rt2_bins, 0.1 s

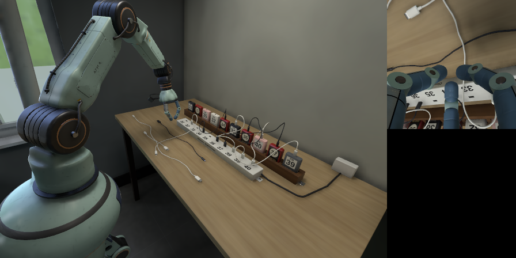R 476 236 132, 6 -24 -97, 81 58 -9, 14, tips 0 -15 147, 13 8 147, -13 7 147. Base. Camera 25 -559 556, 53 70 -48, 81 -59 3

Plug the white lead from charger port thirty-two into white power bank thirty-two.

0 122 126 127 121 139 135 230 128 128 128 128 128 128 128 128 128 128 128 128
